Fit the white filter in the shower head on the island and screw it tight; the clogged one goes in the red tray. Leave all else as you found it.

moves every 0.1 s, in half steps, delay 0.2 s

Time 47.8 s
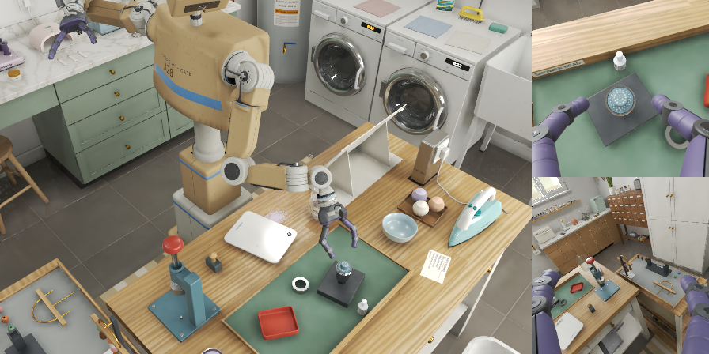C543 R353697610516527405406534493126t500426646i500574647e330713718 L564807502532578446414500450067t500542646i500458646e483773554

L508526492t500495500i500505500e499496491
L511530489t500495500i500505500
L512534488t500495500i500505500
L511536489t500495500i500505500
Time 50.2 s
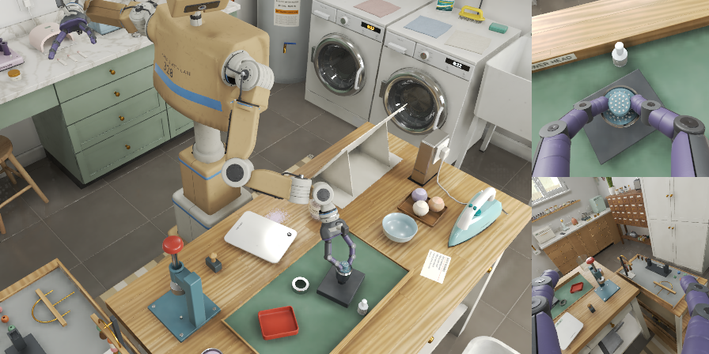C543 R353697610516527405406534493126t500426646i500574647e330713718 L566821499532578446414500450020t500518646i500481646e483769547

hold
L501490503
L501476503
L501470503
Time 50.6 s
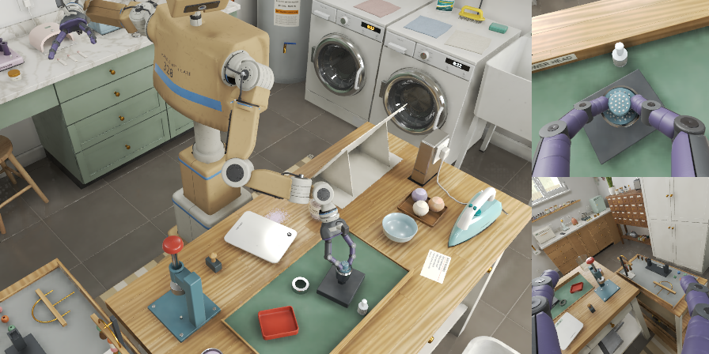C543 R353697610516527405406534493126t500426646i500574647e330713718 L566821499531578446414500450021t500518646i500481646e483769547

L501470503
L505470504500498500500
L508472512500496500500
L517486537499492502500
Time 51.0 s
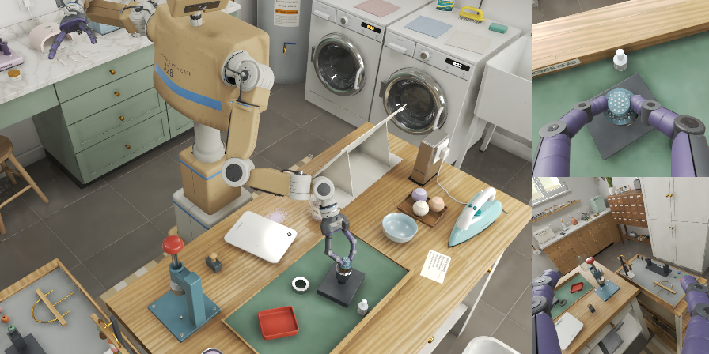C543 R353697610516527405406534493126t500426646i500574647e330713718 L566815499532578446414500450020t500518645i500481646e483770549

L528500562499490502500
L536522578498486499500
L539542584500484500500
L536564580500482500500t500494498i500508498
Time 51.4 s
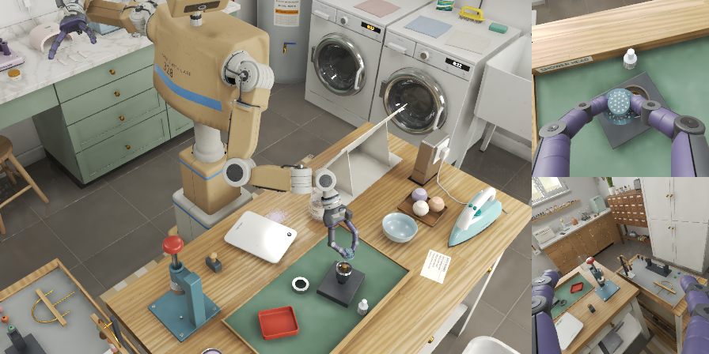C543 R353697610516527405406534493126t500426646i500574647e330713718 L569811506534578447416500445020t500518645i500481646e484771550

L532578572503484499500t500492498i500510497
L523592558502484501500t500491497i500512496
L517594542502484501500t500490496i500513495e518518519
L509588525500484500500t500490496i500515495e502536546
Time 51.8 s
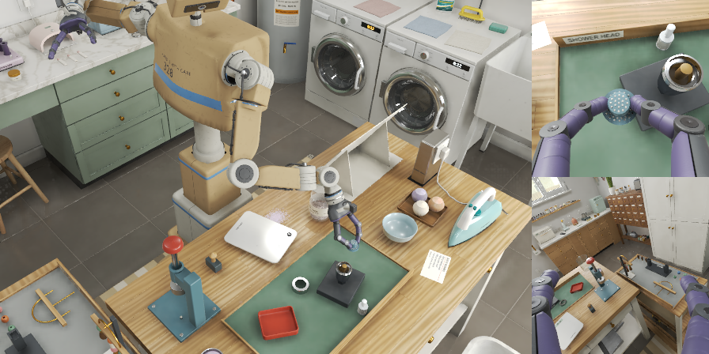C543 R353697610516527405406534493126t500426646i500574647e330713718 L577824523541578452424500435020t500517646i500481646e490765540

L503578514501488498500t500489496i500516494e495538554
L500554506e496524535
L499534502500498500500e498512521
L500516500t500492497i500513496
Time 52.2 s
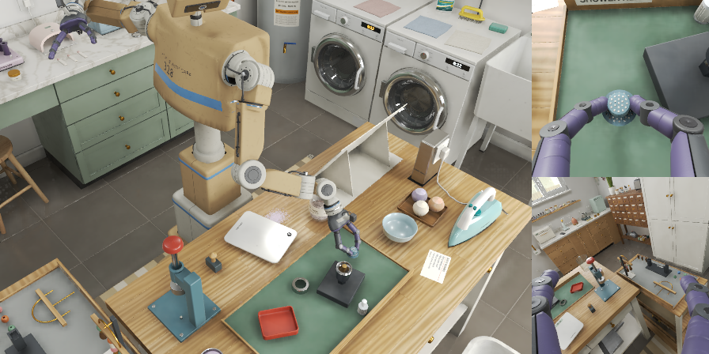C543 R354696610516527405406534493126t500426646i500574647e330713718 L579839527545578455430499429019t500516645i500481646e491770547

Lt500495498i500508498
Lt500497499i500506499
L502504501i500506498
Lt500497499i500505498
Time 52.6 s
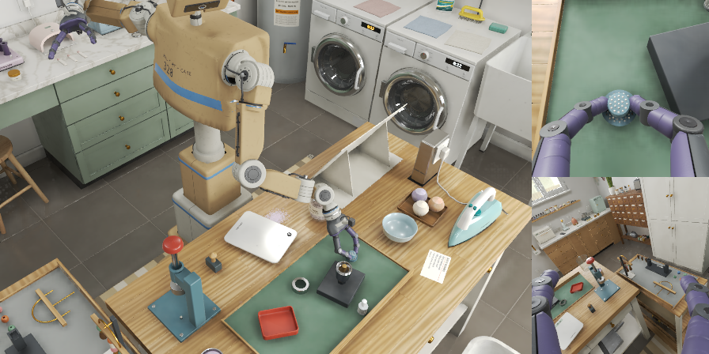C543 R353697610516527405406534493126t500426646i500574647e330713718 L578844527545578456430500428019t500517645i500481646e491772550

Lt500499499i500502499
L502502501501500498500t500501500i500499500e492506508
Lt500503500i500497500e490508513
L502496501500500500500t500505500i500495500
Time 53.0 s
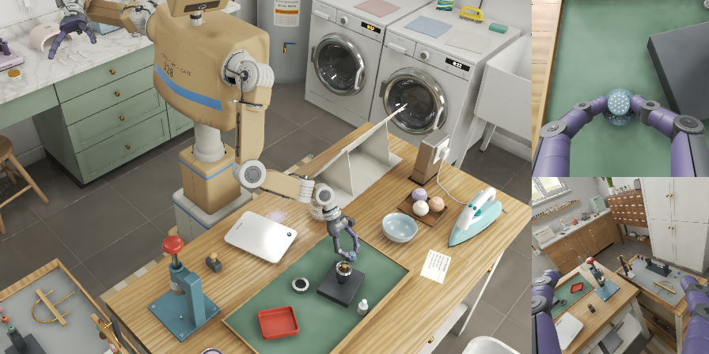C543 R353697610516527405406534493126t500426646i500574647e330713718 L578844527545578456430500428021t500518646i500480646e491772551

L502480501t500514500i500487500e487504510
L502458501499502502500i500490500e482506516
L498434499500508500500e481508520
L497414492498512499500e485500505
